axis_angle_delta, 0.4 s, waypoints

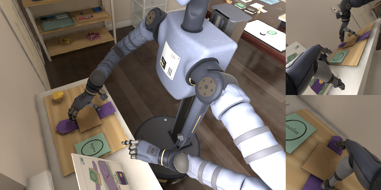R 505 -81 49, 0 4 -100, 98 20 1, 96, tips 15 -22 118, 21 115 119, 4 115 120, -13 116 116, -28 113 96. L 341 198 84, 43 -38 -82, -61 55 -57, 72, tips 15 12 123, 15 -106 124, 6 -43 75, -10 -40 66, -22 -39 60. Base. Camera 444 496 821, -26 -60 -76, -93 36 3

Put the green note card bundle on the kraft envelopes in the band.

right position: 0.1 3.7 4.7; rotation: -0.01 0.02 1.00 26.1; thumb: 0.1 0.1 0.0; index: 0.0 -0.1 0.0; middle: 0.0 0.0 0.1; ring: 0.0 -0.1 0.0; little: 0.0 0.0 0.1
left gripper: 7.1; thumb: 0.0 0.0 0.0; index: 0.0 0.0 0.0; middle: 0.0 0.0 0.0; ring: 0.0 0.0 0.1; little: 0.0 0.0 0.0
base: 0.0 0.0 0.0
